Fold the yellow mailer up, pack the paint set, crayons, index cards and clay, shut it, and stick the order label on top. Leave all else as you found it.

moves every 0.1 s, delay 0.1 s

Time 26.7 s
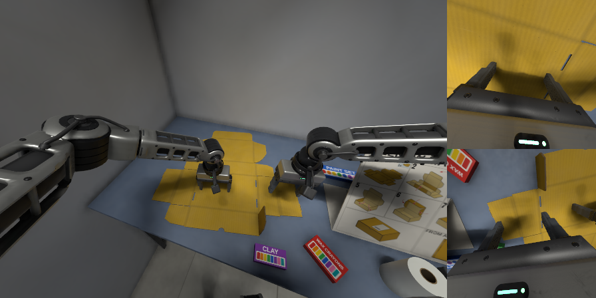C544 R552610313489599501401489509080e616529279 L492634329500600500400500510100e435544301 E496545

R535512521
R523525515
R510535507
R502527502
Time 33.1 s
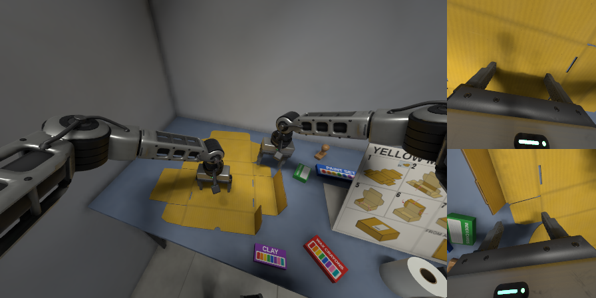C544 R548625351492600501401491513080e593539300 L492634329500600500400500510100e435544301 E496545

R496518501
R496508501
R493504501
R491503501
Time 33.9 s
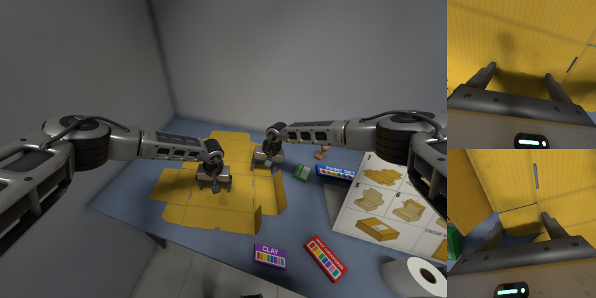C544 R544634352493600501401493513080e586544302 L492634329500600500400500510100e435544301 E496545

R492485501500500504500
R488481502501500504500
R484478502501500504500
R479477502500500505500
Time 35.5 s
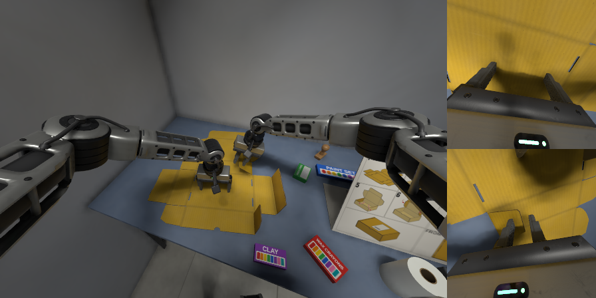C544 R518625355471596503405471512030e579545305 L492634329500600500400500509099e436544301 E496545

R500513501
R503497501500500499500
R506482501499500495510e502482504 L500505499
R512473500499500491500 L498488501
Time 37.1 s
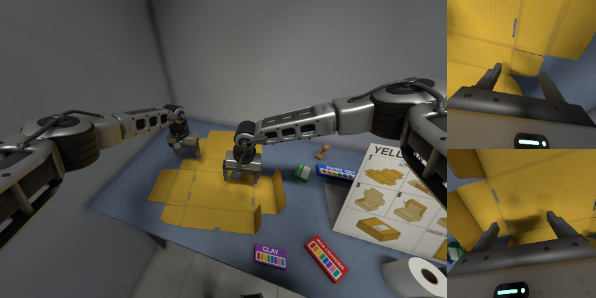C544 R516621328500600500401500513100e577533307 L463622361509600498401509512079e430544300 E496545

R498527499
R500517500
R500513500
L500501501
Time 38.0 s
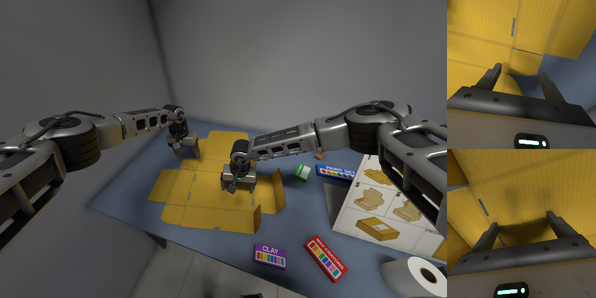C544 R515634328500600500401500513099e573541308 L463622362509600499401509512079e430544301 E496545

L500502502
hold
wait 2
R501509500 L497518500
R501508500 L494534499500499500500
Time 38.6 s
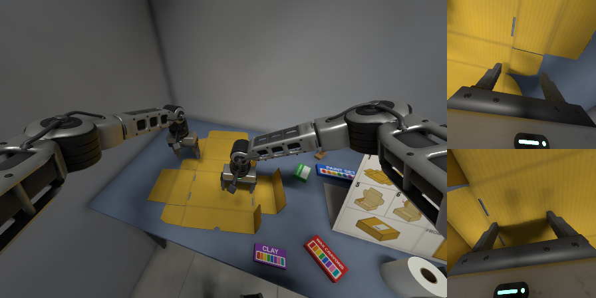C544 R515633328500600500401500513099e573541308 L463622362509600499401509512079e431544301 E496545

L495532499
L499518501500499500500
L504508501
L507504500
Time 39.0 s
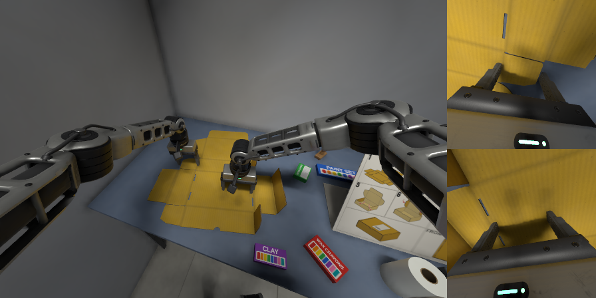C544 R515633328500600500401500513099e573541308 L461633362509600499401509511079e435551299 E496545

L510504500
L511503499
L509500499
L509497499
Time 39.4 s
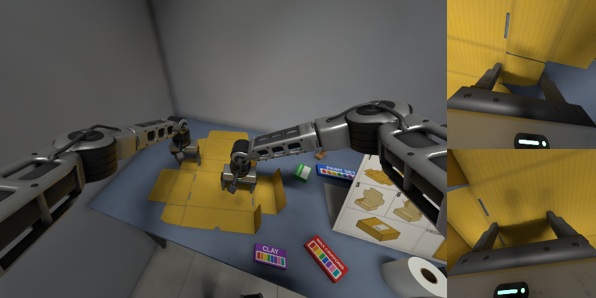C544 R515633328500600500401500513099e573541308 L462633362506600499401506510081e436551300 E496545

L511491499500501496500
L513486498499501495500
L514482498499500495500
L517480497499500496500
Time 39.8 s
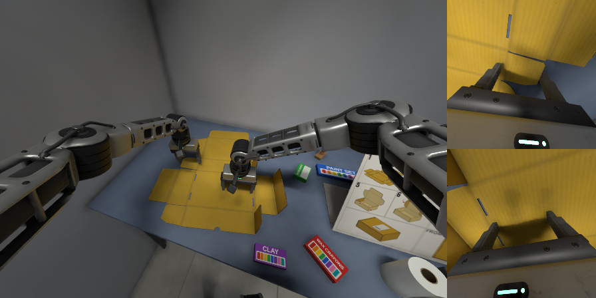C544 R515633328500600500401500513099e573541308 L463630362508600500401508511080e434549300 E496545

L522478497499500496500
L527479496499500495489
L530483495499501495500
R500508500 L533489494498501494484
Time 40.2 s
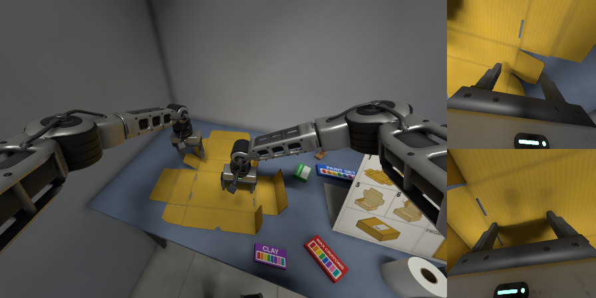C544 R515633328500600501401500513100e573541308 L467621362511599500401511510080e431543301 E496545

L532496494498500493500
L530505495498500493486
L527514495498500493500
L523519496498500494488
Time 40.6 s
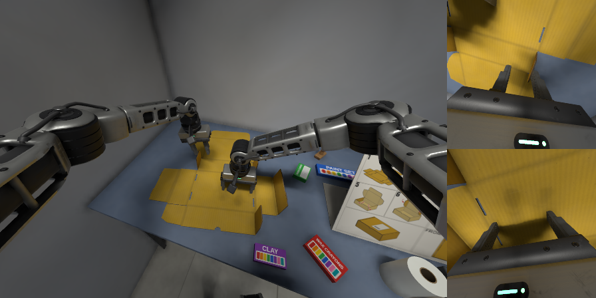C544 R515633328500600501401500513099e573541308 L480614360517598499402517511042e434541302 E496545

L517526497498500494500
L514526499499500493500
L510525500500500492500
L505524500500500493500
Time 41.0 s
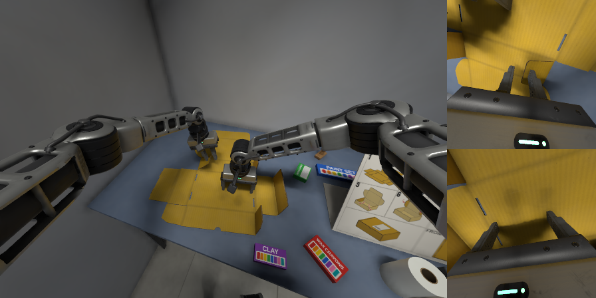C544 R515633328500600500401500513099e573541308 L489622358526596497404526510030e440548301 E496545

L502519501499500495500
L500512501
L497497502500500501500
L494483502501500505510
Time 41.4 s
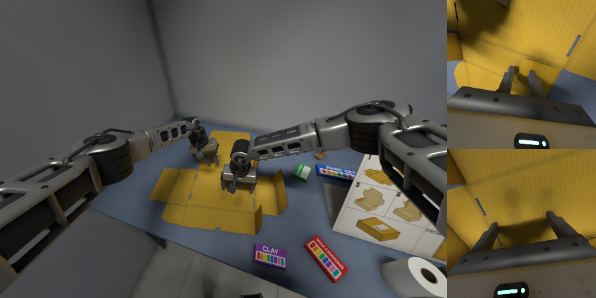C544 R515633328500600500401500513099e573541308 L490630358533594496406534510030e443554299 E496545

L488473503501500509500
L483470502501500511520e486471506
L480471503501500510500
L477474501500500509520
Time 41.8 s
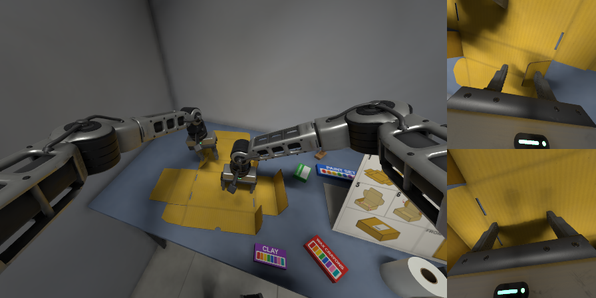C544 R515634328500600500401500513099e573541308 L485620359522597498403522511060e438545301 E496545

L475480495500500506500
L472485488500500503500
L466493482
L463499479500500501500
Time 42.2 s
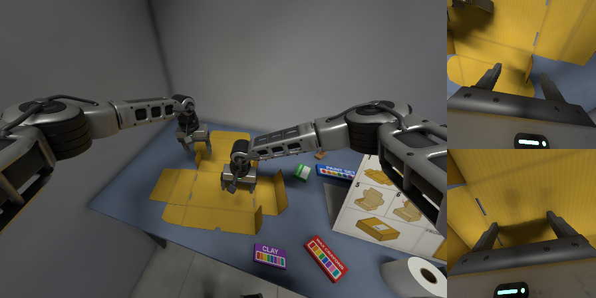C544 R515634328500600500401500513099e573541308 L474610357513599499401513511080e427536301 E496545

L461502478
L461502478499500502500
L460502478
L461503478499500502500
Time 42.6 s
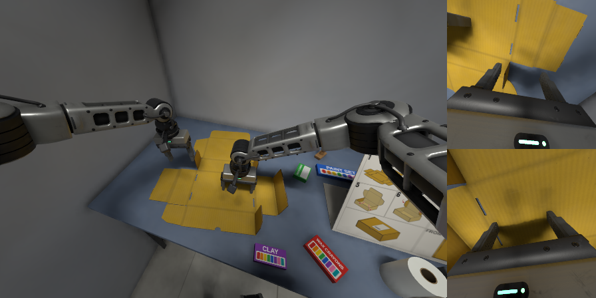C544 R515634328500600500401500513099e573541308 L458610347511599500401511510080e409533294 E496545

L462507479e470496478
L465513481500500501500e476498481
L477526488
L490535495
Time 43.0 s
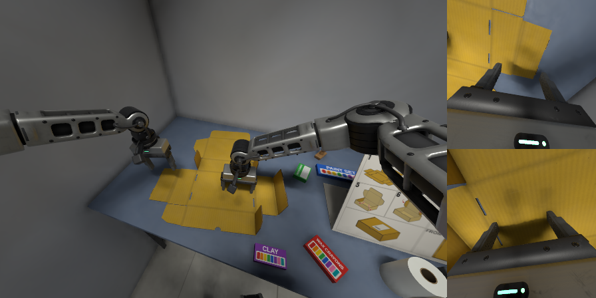C544 R515634328500600500401500513099e573541308 L442613338509600500401509510080e396532285 E496545

L497527499499501501500
hold
hold
hold
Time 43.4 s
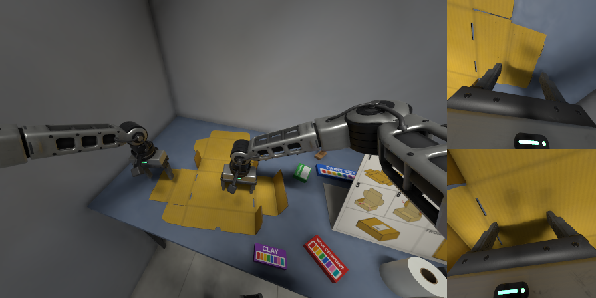C544 R515634328500600500401500513099e573541308 L439622336509600499401509511080e396536284 E496545

L500501501
L501504501
L503518502
L505532503500501500500
L504530503
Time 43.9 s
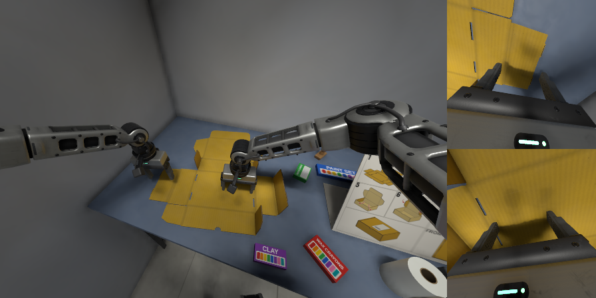C544 R515634328500600500401500513099e573541308 L439625336509600499401509511080e397538285 E496545

L502518502
L504508501
L507504500
L509504499
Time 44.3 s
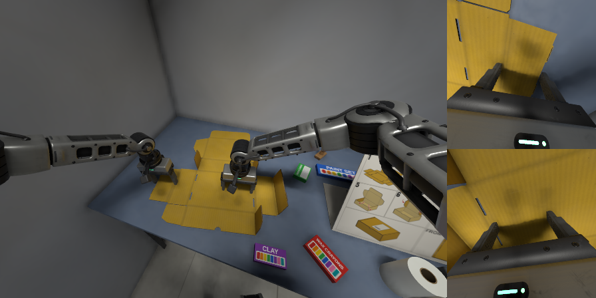C544 R515634328500600500401500513099e573541308 L441633337508600499401508512080e400543287 E496545

L510503499
L509500499
L510497499
L511491499499501496500
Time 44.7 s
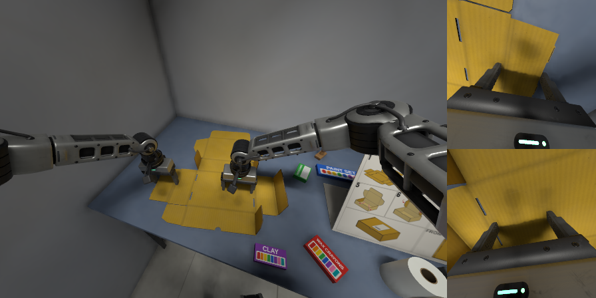C544 R515634328500600500401500513099e573541308 L442633337506600500401506512081e401542288 E496545

L513486499499501495500
L514482499499501495500
L516479498499500495500
L521479498499500495500
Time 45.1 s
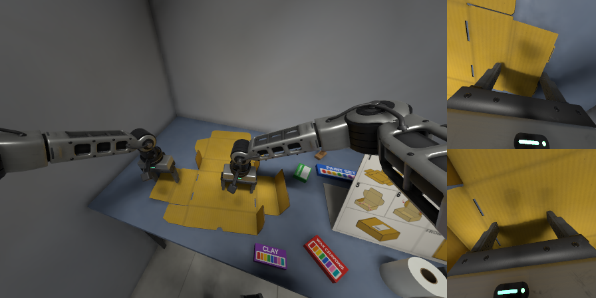C544 R515634328500600500401500513100e573541308 L443628337509600499401509512081e400540287 E496545

L526480497499501495488
L527482497499501495500
L530485496499501494485
L529493496499501494500e506497505
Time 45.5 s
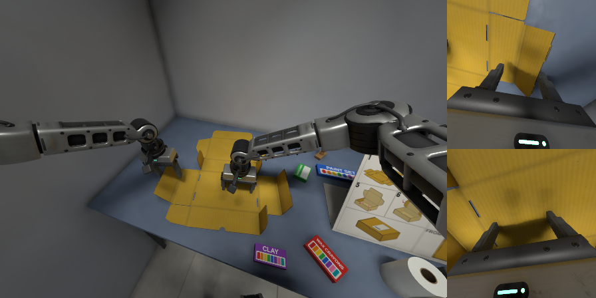C544 R515634328500600501401500513099e573541308 L450619336512599499401512511071e400536288 E496545

L529502496499501493485
L526510496499501493500
L522517497499500493488
L516524498499500493500
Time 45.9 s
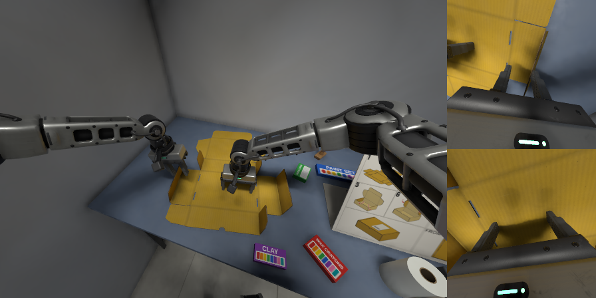C544 R515634328500600501401500513099e572541308 L461616335519598498403519512041e402536290 E496545

L512527498499500493500
L510526499499500492500
L508523499499500493500
L504519500499500495500
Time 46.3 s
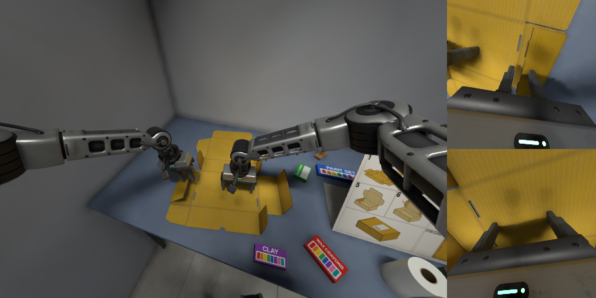C544 R515634328500600501401500513099e573541308 L467625334529596497405529512030e404543290 E496545

L501512500
L497497501500500501500
L493484501500500505510
L487474502501500509500
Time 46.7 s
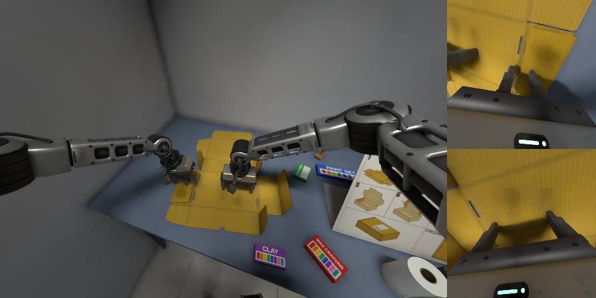C544 R515634328500600501401500513099e573541308 L468629333533594496406533512030e405546289 E496545

L482469503501500511530
L479470504501500511500
L480474501501500509520e495476499
L486480488500500506500
